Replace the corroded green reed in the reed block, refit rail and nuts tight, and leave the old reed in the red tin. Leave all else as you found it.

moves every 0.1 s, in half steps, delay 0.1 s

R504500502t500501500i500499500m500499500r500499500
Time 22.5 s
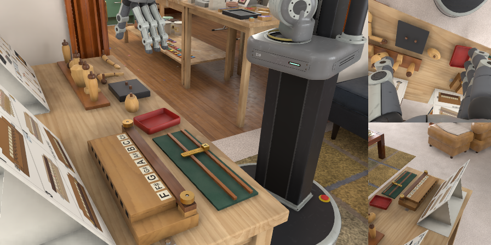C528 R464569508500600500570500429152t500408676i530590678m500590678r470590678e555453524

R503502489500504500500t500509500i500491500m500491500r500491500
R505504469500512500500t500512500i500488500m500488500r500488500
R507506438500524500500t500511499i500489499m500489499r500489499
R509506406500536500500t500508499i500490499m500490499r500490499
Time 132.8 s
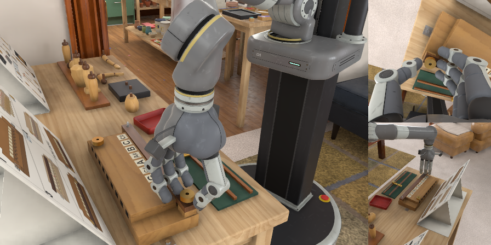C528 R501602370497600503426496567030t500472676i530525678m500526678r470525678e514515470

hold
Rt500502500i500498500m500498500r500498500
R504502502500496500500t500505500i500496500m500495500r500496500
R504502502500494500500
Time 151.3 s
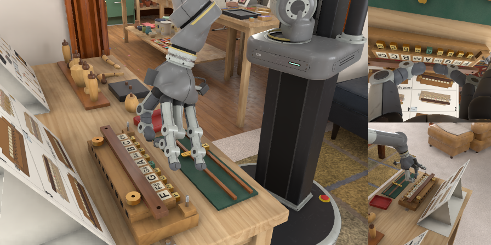C528 R483599406467591476554497416014t500480658i530625657m500518660r470621661e501500519

R492530498r500503497
R498516501r500503497
R503506501r500503497
Rr500506494
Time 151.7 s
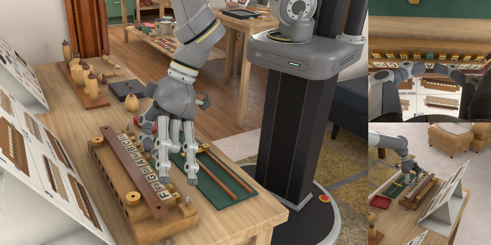C528 R482605405464591477548497412014t500480658i530625657m500518660r470618663e500503515

hold
hold
R504510502
R504522500
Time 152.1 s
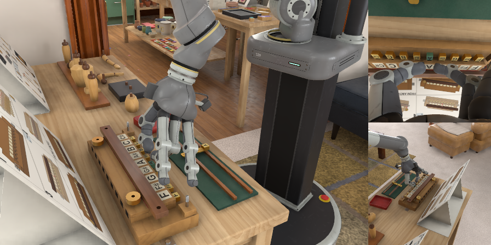C528 R482605405464591477548497412014t500480658i530625657m500518660r470619662e500503515

R504526500
R503520501
R502512503
hold
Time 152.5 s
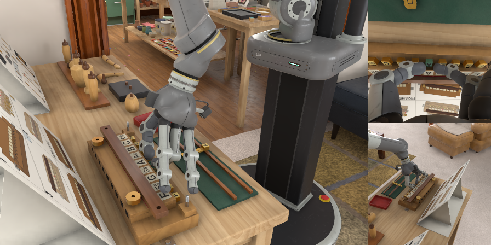C528 R482610405464591477548497413014t500480658i530625657m500518660r470619662e499505514

hold
Rt500503501m500496500
Rt500504501m500495500
Rm500495500
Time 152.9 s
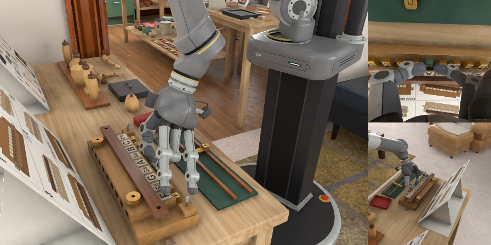C528 R482610405464590477548497413012t500482657i530625657m500517660r470619662e499505513

Rt500504500m500495500
Rt500500499i500499501m500496498r500505495
Rt500503497i500495504m500491494r500502498
Rt500506496i500493506m500487491r500498501
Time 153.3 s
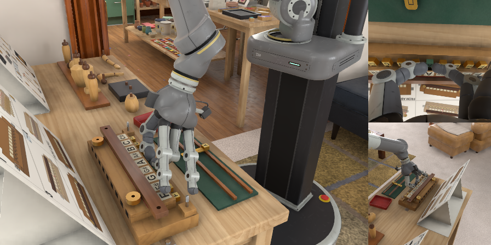C528 R482610405464590477548497413007t500484658i530625657m500515661r470619662e499505513

Rt500507496i500493506m500487492r500495504
Rt500508496i500492506m500486492r500495504
R510504505i500492506r500497502e491528485
R518504510i500492506r500497502
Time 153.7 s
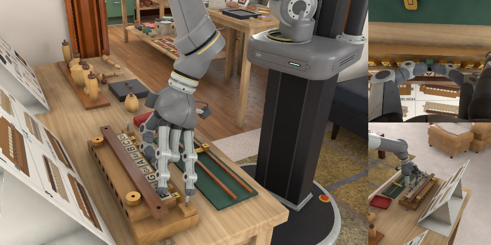C528 R482610405464590477548497413007t500483657i530617664m500514661r470612668e499505513

R524502513501500497500i500492505
R530502515501500495500i500492505r500496502
R534502517502500492500
R535502519504500491500i500494503r500495503
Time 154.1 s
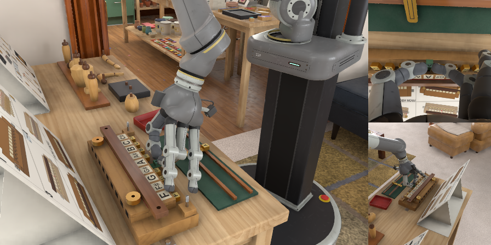C528 R486610407466591477548496413007t500483657i530606671m500514661r470609669e499505515

R532500518504500491500t500507497m500488493r500493504
R528500516503498493500t500506497i500495502m500489493e491522489
R517500509t500503499i500495502m500493496
R507500503i500495502r500497501
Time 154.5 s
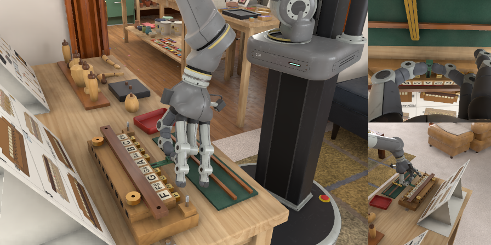C528 R493610411472594479549495413007t500483658i530600674m500514661r470602673e499504518

Ri500496502r500497501
Rt500504498r500497501
Rt500492501i500495502m500505501r500494502
Rt500492502i500498500m500503499r500498500
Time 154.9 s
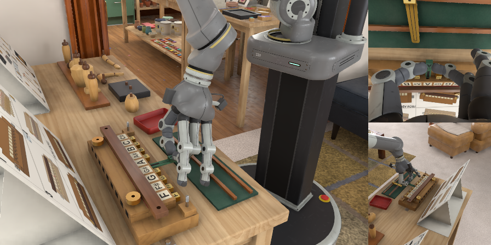C528 R493610411472594479549495413007t500483658i530595676m500514661r470598675e499504518

Rt500488505i500497501m500507503r500495502
Rt500491506i500496501m500507503r500494502
Rm500506503
Rt500498503i500496501m500502502r500495501
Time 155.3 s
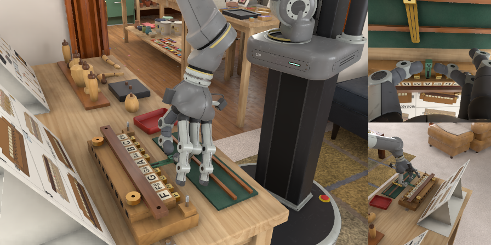C528 R493610411472594479549495413023t500473662i530591678m500520662r470592677e499504518

Rt500499502i500496501m500499502r500496501
Rt500500501i500496501r500496501
Ri500496501m500499502r500496501
Rm500500502r500496501
Ri500497500m500501502r500497501
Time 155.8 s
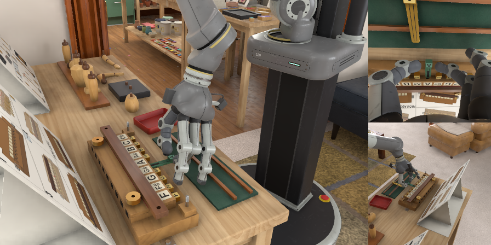C528 R493610411472594479549495413028t500470665i530584679m500521666r470584679e499504518

Rt500499501m500502502r500497500
Rt500496504i500497500m500502502
Rt500491508i500492501m500505505r500493500
R503500501499500498500t500490508i500492501m500505505r500492500
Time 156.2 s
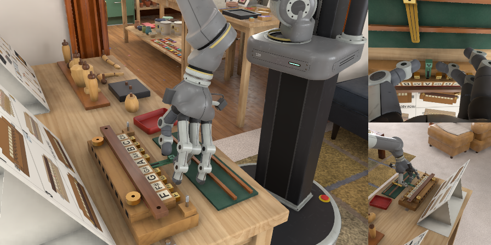C528 R493610411472594479549495413033t500467669i530580679m500523669r470580679e499504518

R504500502t500492505i500492500m500505504r500492500
R505500504496500498500i500493500m500506504r500492500
Ri500493499m500506504r500492499
R502498503497500499500i500493499m500506504r500492499
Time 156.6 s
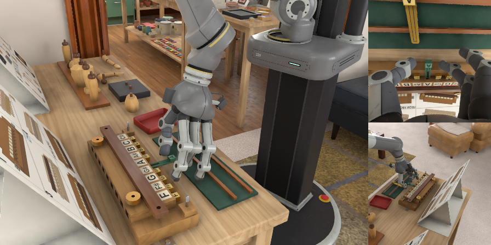C528 R494610411474594478549493413050t500458676i530570680m500531675r470569679e498505519

R503498501497498499500i500493499m500505503r500493499
Ri500494499
hold
hold
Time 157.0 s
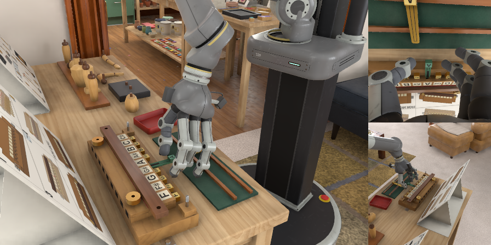C528 R494610411474594476550492414056t500458676i530561678m500537678r470561678e498505521

Rt500522500m500488501
Rt500521501m500483498
Rt500522500m500483497
Rm500482496
Rm500484496
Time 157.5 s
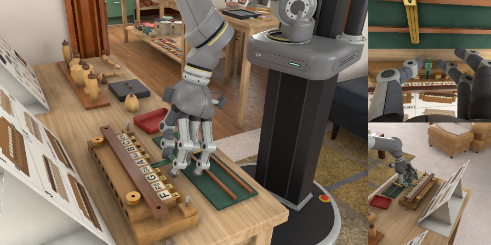C528 R494610411474594476550492414023t500476677i530560678m500522677r470561678e498505521

Rm500485496
Rt500505499m500484495
Rt500509498
R502502503t500512496
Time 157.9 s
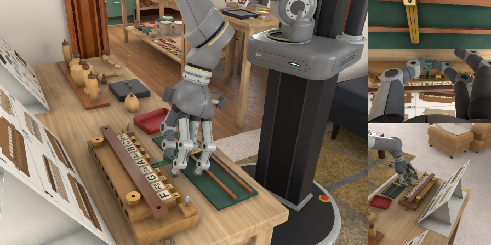C528 R494610411474594476550492414010t500480677i530560678m500513676r470561678e498505521

Rt500515494m500486494
Rt500517492
Rt500519491
R505500501
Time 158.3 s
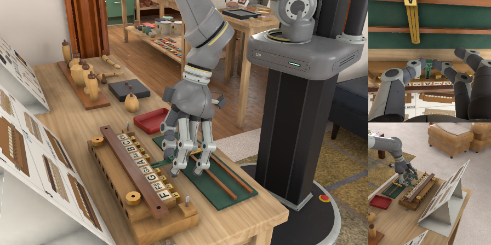C528 R494610411474594476550492414009t500482676i530560678m500514677r470561678e498505521

R519500508
R531498516
R532476518
R525450515e504490500
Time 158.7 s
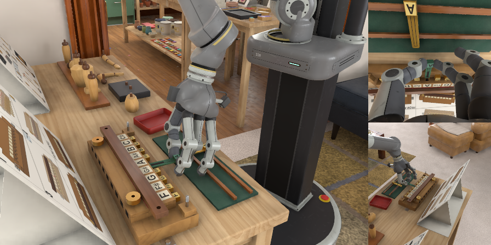C528 R497610413474594476550492414009t500484675i530560678m500516677r470561678e498504521

R515434517e506484510
R505432527501498497500e509482523
R491454566500494496500e507492559
R484480605501490495500e506506595
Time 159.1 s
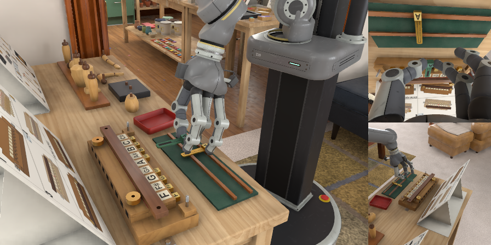C528 R500597417475594476550492414009t500484675i530560678m500517677r470561678e502497529

R477492626501490495500e511514608
R477494626500488493500e521516609
R479494625502488492500e529518606
R479494625503488493500e534520596
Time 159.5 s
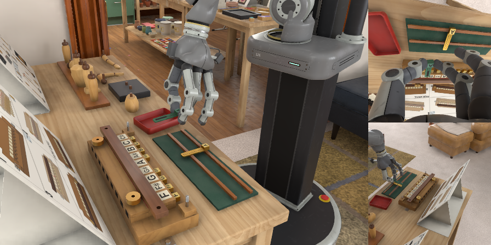C528 R496593442481595475557490418009t500484675i530560678m500517677r470561678e508496557

R479494620503490493500e537520585
R482494609503490493500e534520568
R487496583502492496500
R492500554502496496500
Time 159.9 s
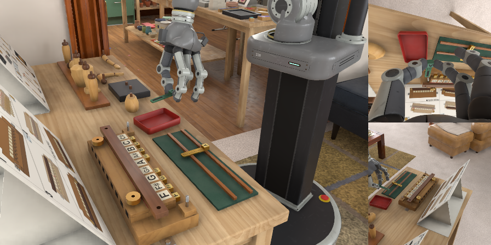C528 R491592468487596474563488424009t500484675i530560678m500517677r470561678e522499583

R498502524
hold
hold
hold
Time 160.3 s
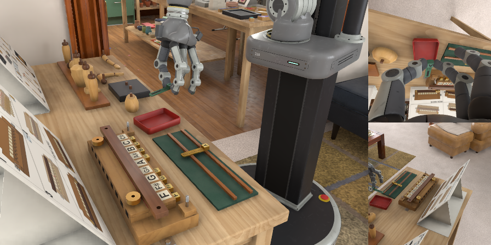C528 R490591476490596475565487425009t500484675i530560678m500517677r470561678e526500588

R504500495
R502502496
R496516489
R488530484
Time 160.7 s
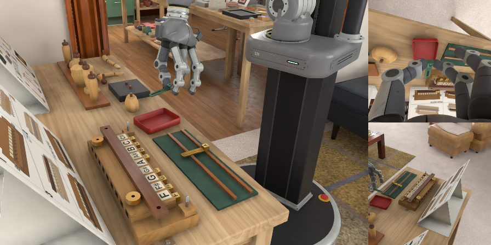C528 R490592475489596475565488425009t500484675i530560678m500517677r470561678e525499586

R485544486
R489554490e452536471
R496556498e455540476
R500552507e462534476
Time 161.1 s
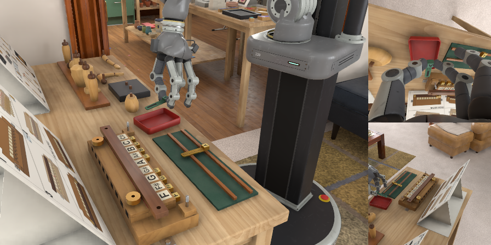C528 R487601471490596476565488425009t500484675i530560678m500517677r470561678e519503582

R500544512e466528474
R501536509e466526474
R501526502e466522471
R503518498501500502500e469518472
